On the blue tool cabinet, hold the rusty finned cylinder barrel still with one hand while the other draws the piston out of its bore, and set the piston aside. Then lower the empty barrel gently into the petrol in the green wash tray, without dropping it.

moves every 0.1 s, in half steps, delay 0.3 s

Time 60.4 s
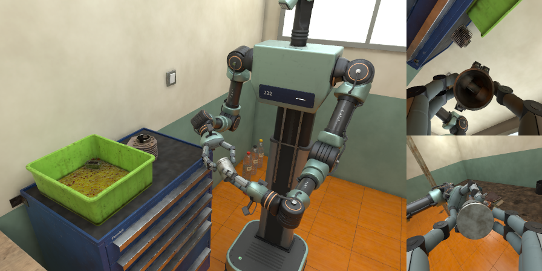C527 R518634463532530410406519472052t500465646i512534647m488533647e535644581 L523638452427490568459427445045t500532645i512471645m488469646e612634476

Rt500545476i500463485m500465486
Rt500546475i500459483m500462484
Rt500545476
Lm500540481
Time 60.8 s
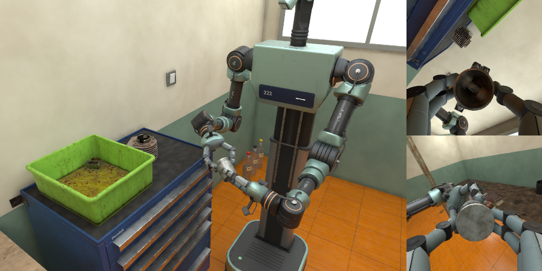C527 R518634462532530410406519472045t500469644i512532646m488530646e536645580 L523638452427490568459427445045t500532645i512471645m488469646e612634476

hold
Lt500473492i500522493m500524492
Lt500497500i500502500m500502500
Lt500501500i500499500m500499500
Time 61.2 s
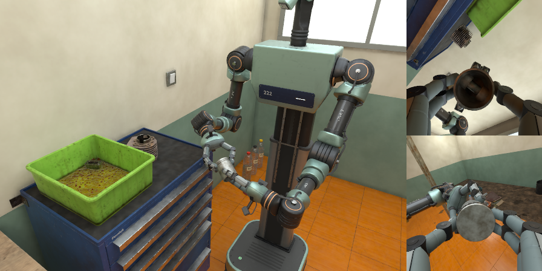C527 R518634462532530410406519472044t500470644i512532646m488530646e536645580 L523638452427490568459427445045t500532645i512471645m488470645e612634476

Lt500502499i500498500m500498500
Lt500503500i500497500m500497500
Lt500506500i500493500m500493500
R502498502 Lt500511501i500486501m500488501
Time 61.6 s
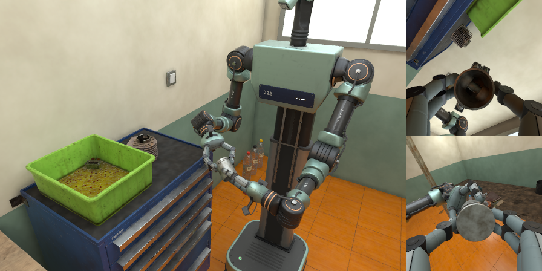C527 R518634462532530410406519472044t500470644i512532646m488530646e536645580 L523638452427489568459427445049t500534645i512469646m488468646e612634476

Lt500509501m500490501
Li500493500
Li500499500m500498500
R502496504 L504498500
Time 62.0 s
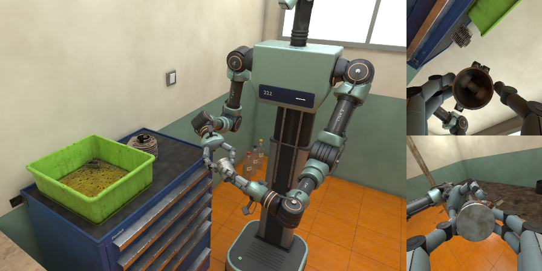C527 R518634462532530410406519472044t500470644i512532646m488530646e536645580 L523638452427489568459427445062t500541645i512461646m488461646e612634476

R500494508 L510500494
R496492512 L518500488
R494488518 L526500480
R496486520 L534502470
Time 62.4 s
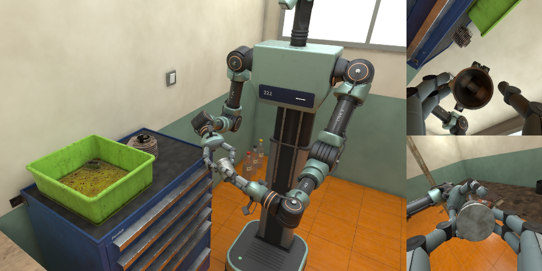C527 R518634462532530410406519472044t500470644i512532646m488530646e536645580 L523638452427489568459427445074t500546646i512455646m488455647e612634476

R498490518 L546504458
R498494512500498502500 L554506452
R494496510502496506500 L560506447
R484500514508492512500 L556506450
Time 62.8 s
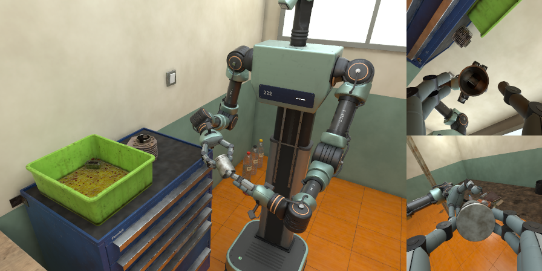C527 R517632466532530410406519472044t500470644i512532646m488530646e530643586 L529639446427490568459427445074t500546646i512455646m488455647e617633471

R472504524512486520500 L540504464
R462508534518480528500 L522502484
R454512546524474536500 L508498496
R450516554528470538500
